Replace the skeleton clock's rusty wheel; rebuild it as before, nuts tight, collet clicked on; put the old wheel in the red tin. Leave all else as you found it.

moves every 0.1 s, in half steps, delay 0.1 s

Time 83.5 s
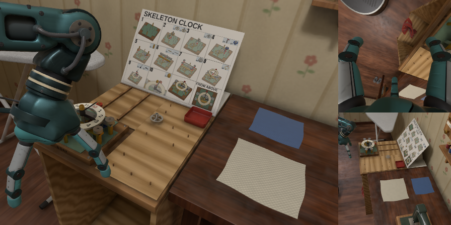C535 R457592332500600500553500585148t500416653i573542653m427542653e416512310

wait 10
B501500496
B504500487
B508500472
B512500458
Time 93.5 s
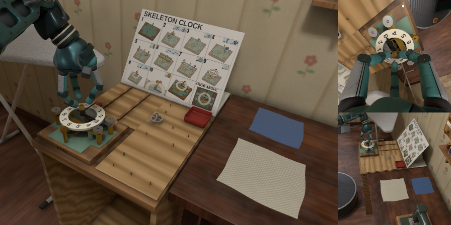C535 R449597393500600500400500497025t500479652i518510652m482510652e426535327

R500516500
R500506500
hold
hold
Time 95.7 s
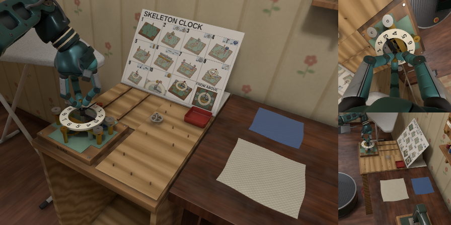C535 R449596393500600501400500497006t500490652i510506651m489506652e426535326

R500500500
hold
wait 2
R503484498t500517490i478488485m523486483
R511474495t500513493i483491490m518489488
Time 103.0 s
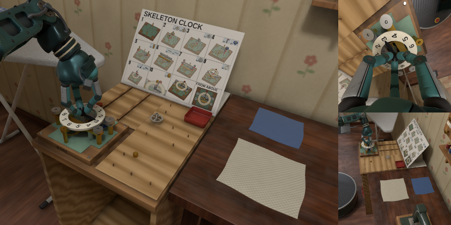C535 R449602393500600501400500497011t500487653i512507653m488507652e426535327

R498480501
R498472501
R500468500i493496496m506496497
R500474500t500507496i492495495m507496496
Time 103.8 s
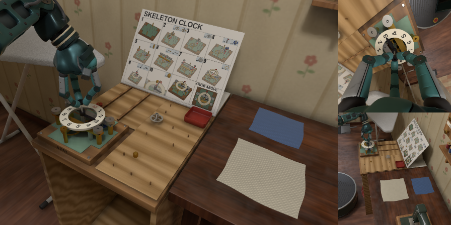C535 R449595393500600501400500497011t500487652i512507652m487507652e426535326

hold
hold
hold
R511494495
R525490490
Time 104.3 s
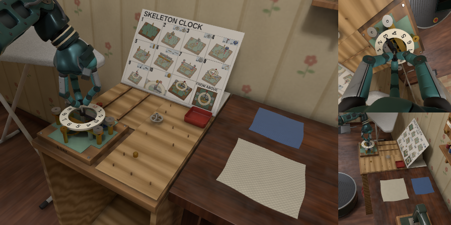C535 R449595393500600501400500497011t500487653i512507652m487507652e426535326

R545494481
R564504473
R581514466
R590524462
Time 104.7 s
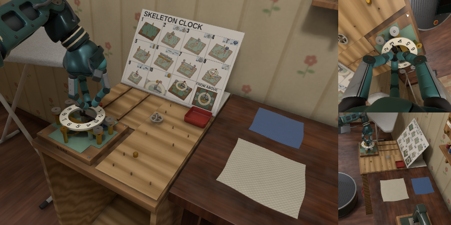C535 R460595388500600501400500497011t500487653i512507652m487507652e429535323

R592532460
R592536460t500506497i493496496m507496496
R590542462t500507497i492495496m508495496
R587548464
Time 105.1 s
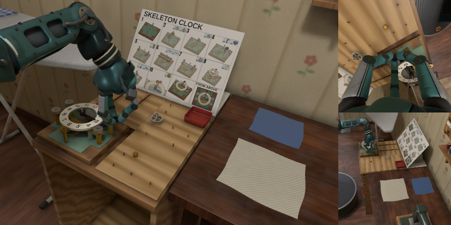C535 R478602380499600500400499497011t500487653i512507652m487507652e432535321

R584552466
R576552469
R552552481
R525552490
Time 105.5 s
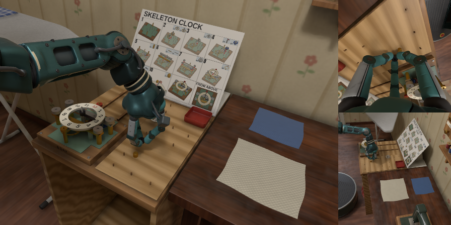C535 R493611374499600501400499497011t500487653i512507652m487507652e437534323

R508542497
R500528500
R498512501
Rt500505498i494497498m506496497
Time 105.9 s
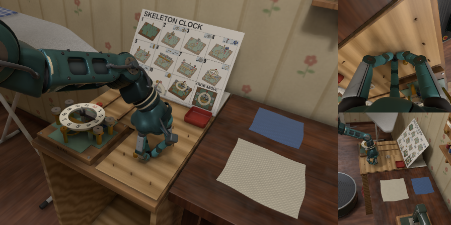C535 R496620373500600501400500497011t500487653i512507652m487507652e441533327

hold
R500500500i494497497
Rt500504498i495497497m505497497
Rt500501499i498499499m502499499
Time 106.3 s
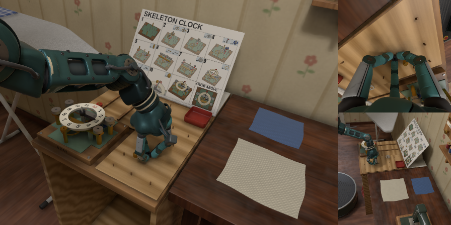C535 R497620373500600501400500497011t500487653i512507653m487507652e441533327

Rt500499500i501500500m499500500
Rt500499500i501501500m499501500
Rt500498500i502501500m498501500
Rt500498500i502501500m498501500
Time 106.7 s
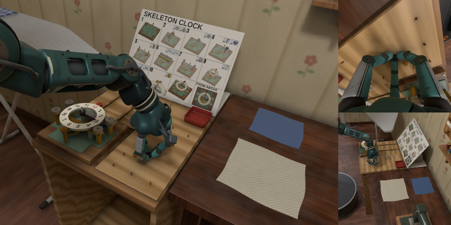C535 R496620373500600501400500497014t500486653i513508653m486508653e441533327

Rt500494500i505503500m495503500
Rm496502500
Ri503502500m498501500
hold
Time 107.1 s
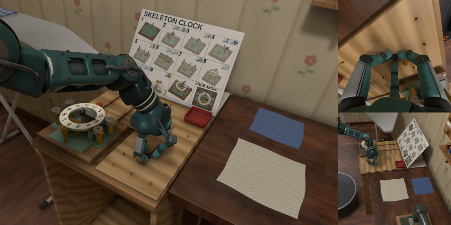C535 R496620373500600501400500497023t500481653i517510653m483510652e441533327

R500498500
R500486500
R498472501500498500500
R486456505500494500500
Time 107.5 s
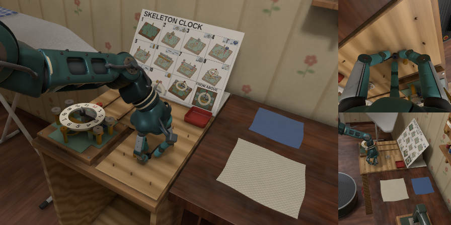C535 R497618373500600501400500497025t500479653i518511653m482510652e441533326

R469444512498490501500
R446438520498484501500
R427442529500478500500
R416448534500472500500
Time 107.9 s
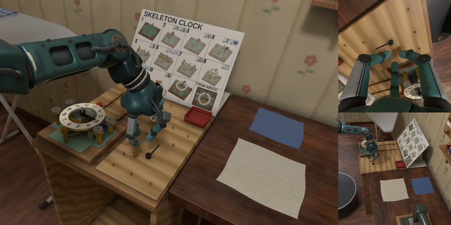C535 R489607376500600500401500488025t500479653i518511653m482510652e435535322

R413452536500470500500
R409458537498468501500
R405466539500466503500
R404472540500468503500
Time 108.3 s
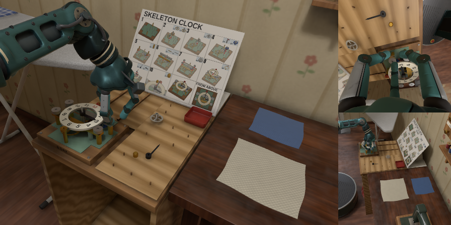C535 R470597383501600500406501467025t500479653i518511653m482510652e429536317

R405476539501472502500
R416486537500478500500
R432500528498482501500
R459514519500490503500
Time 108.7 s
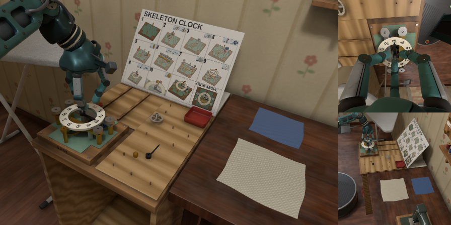C535 R452593391501600500413501450025t500479653i518511653m482510652e426536316

R486524507
R498518501501498502500
R502508499
hold
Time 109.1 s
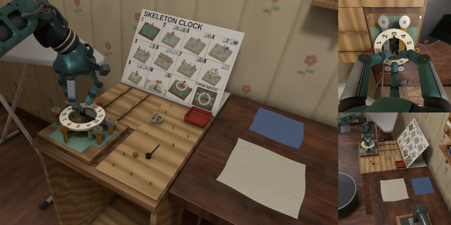C535 R449597392500600500415500447025t500479653i518511653m482510652e426536318

hold
hold
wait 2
R501516502
R502530503
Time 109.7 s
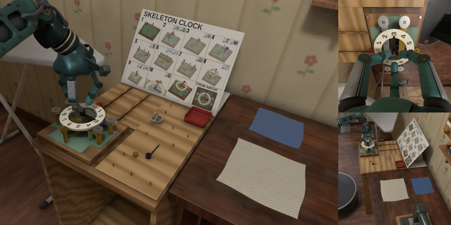C535 R449597392500600500415500447025t500479653i518511653m482510652e426536318

R502536503500502500500
R501532502
R500520500
hold
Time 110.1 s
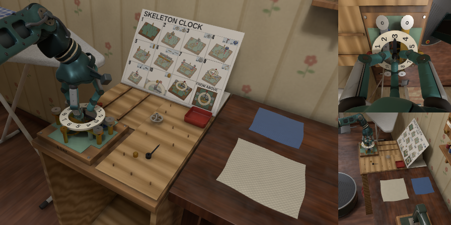C535 R449603393500600500415500448025t500479653i518511653m482510652e426536319

hold
hold
Rt500506499i495497499m504498500
hold
Rt500506500i495497500m504498500
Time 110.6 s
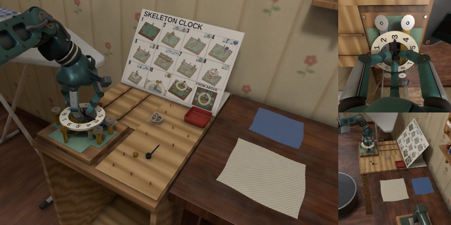C535 R449604393500600500415500448024t500480653i518510653m483510652e426536319

Rt500505500i496498500m504497500
Rt500504500i496498500m504497500
Rt500501500i499500500m505497500
Rt500503499i496498498m503498498
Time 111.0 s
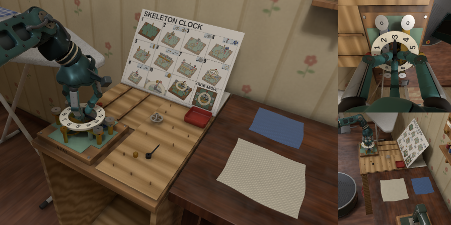C535 R449604393500600500415500448013t500486653i513508653m487507653e426536319

Rt500506497i492495496m507496496
Ri491495495
Rt500505497i493496496m505497497
R500496500
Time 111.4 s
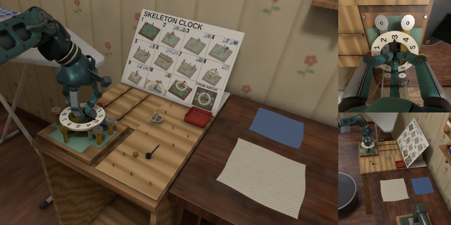C535 R449604393500600500415500448011t500487653i513507653m488507653e426536319

R500488500i494496497
R500476500
R500468500
R500466500t500505498m506497497
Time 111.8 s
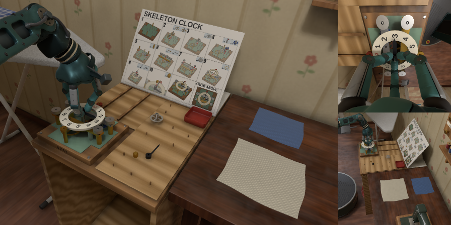C535 R449602393500600500415500448011t500487652i513507653m488507652e426536318

R500472497
R500482497i493495496
R500492500
Rm506496496
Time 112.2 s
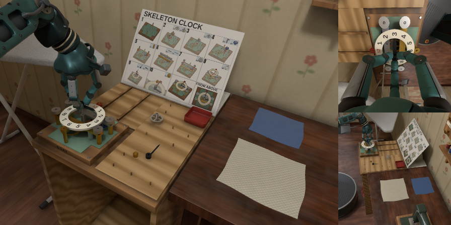C535 R449596393500600500415500448011t500487652i513507653m488507652e426536318

Rt500506497i493495496
Ri493495496
Ri492495496
hold
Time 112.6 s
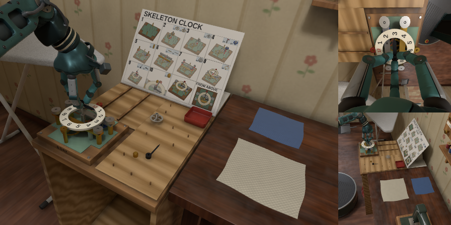C535 R449596393500600500415500448011t500487652i513507652m488507652e426536318

Ri492494496m507496497
Ri492494496
Rt500506497i492494495
Ri491494495
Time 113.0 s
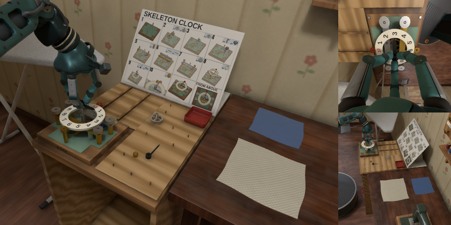C535 R449596393500600500415500448011t500487652i513507653m488507652e426536318

R505496494
R515492487
R531492471
R550500456500502500500
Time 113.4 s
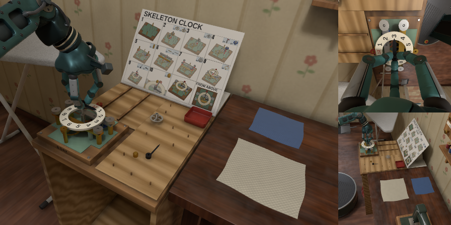C535 R451595391500600500415500448011t500487652i512507652m488507652e426536317

R565512440
R576522430500504500500
R579532428500504500500
R579540428500506500500
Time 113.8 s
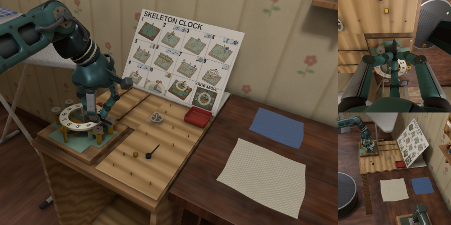C535 R465598379499600500414500449011t500487652i512507652m488507652e426537309

R574554434i492494495
R564568441500504497500
R548574454
R531568471499502498500i492494496
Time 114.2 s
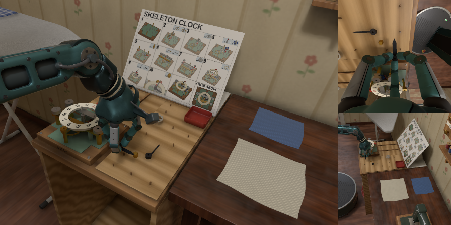C535 R479610366499600501412500452011t500487652i512507652m488507652e424537306

R517554486499502498500
R507540495i492494496
R502524499i492494495
Ri492494495
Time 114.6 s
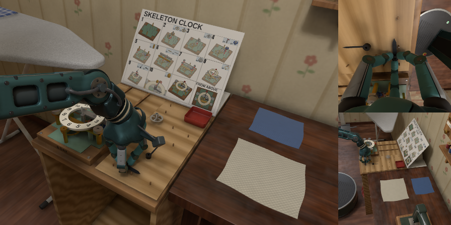C535 R482620363500600500412500453011t500487652i513507652m488507652e426537309

Ri492494495
Ri492494496
Ri492494496
Rt500503499i496497498m504498498
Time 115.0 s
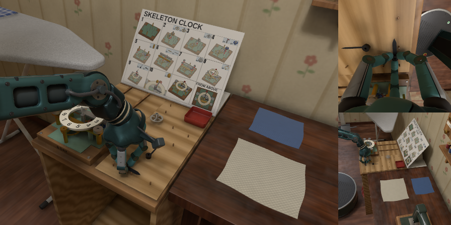C535 R482621363500600500412500453011t500487652i513507652m488507652e426537309

Rt500499500i499500500m500500501
Ri501500500m499501500
Rt500498500i501501500m498501500
Ri502501499m498501499
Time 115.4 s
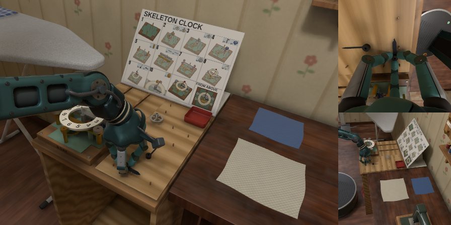C535 R482621363500600500412500453014t500485652i514508653m487508653e426537309

Rt500497500i503501500m498501500
Rt500491500i507504500m493504500
Rt500486500i512507500m488507500
Rt500483500i515509500m485509500
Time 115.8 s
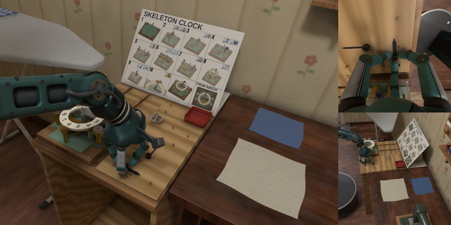C535 R482621363500600500412500453028t500477653i519511652m481511652e426537309

Rt500482500i517510500m483510500
Rt500482500i517510500m483510500
Rt500481500i517510500m483510500
Rt500481500i517510500m483510500
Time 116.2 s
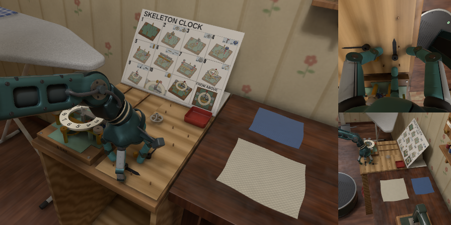C535 R482621363500600500412500453067t500458653i536521653m464521652e426537309

Rt500481500i517510500m483510500
Rt500482500i517510500m483510500
Rt500483500i515509500m485509500
hold
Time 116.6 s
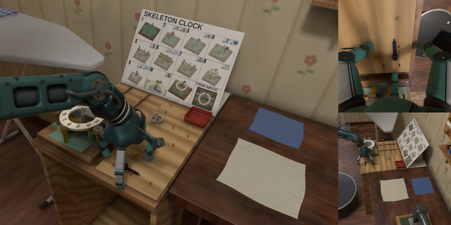C535 R482621363500600500412500453114t500435653i557533653m444532653e426537309

hold
Rm496503499
Rm495503499
hold
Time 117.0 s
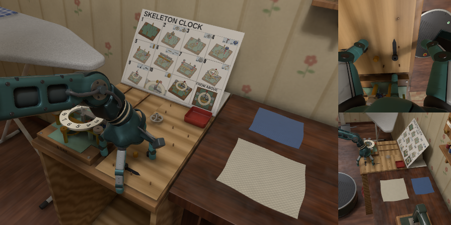C535 R482621363500600500412500453128t500426653i564537653m439535653e426537309

Rm494504499
Rm493504498
hold
R498492501m492504498
R497478502m492505497
R497458502
R498438501m492504497
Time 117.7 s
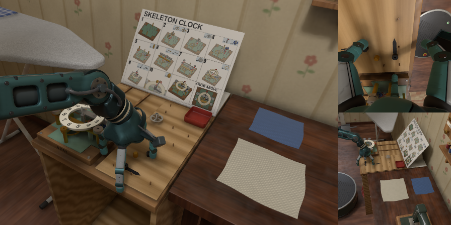C535 R482618363500600500412500453130t500426653i564537653m437537653e425537308

R498424501m497502499
R495418503m503498501
R479426519m505497502
R455446541500498500500
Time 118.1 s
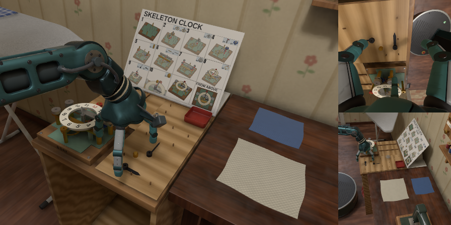C535 R481602364500600501412500453134t500426653i564537653m433539651e423537305

R435464560500496500500
R422474574498494501500
R417480577
R416486578501496502500
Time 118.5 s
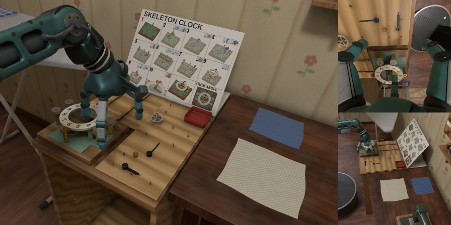C535 R468595376501600500413500450131t500426653i564537653m436537653e425537308

R419490573501496502500
R428490565501494502500
R445498550
R469512529
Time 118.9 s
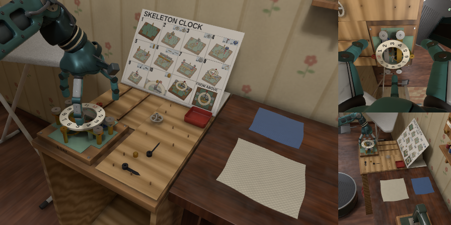C535 R453593389501600500414501448131t500426653i564537653m436537653e426537315

R488518511
hold
R500504500
hold
